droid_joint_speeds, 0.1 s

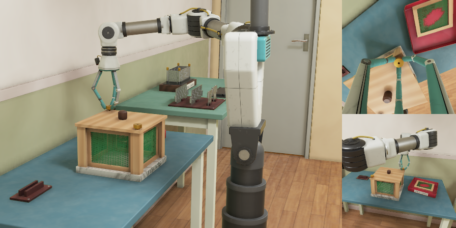R joints 106 54 -110 76 -80 83 -8, 603 -347 963, 0 0 -100, -88 -47 0, 23, tips 0 -18 199, 16 8 198, -15 9 198. Torso joints 357. Base. Camera -210 1549 1407, 28 -93 -22, -96 -29 2

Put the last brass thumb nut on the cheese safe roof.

[0.06, -0.03, -0.10, 0.00, 0.02, -0.03, 1.97, 0.96, 0.000, 0.000, 0.000, 0.000, 0.000, 0.000, 0.000, 0.000, 0.000, 0.000, 0.000, 0.000, 0.00]
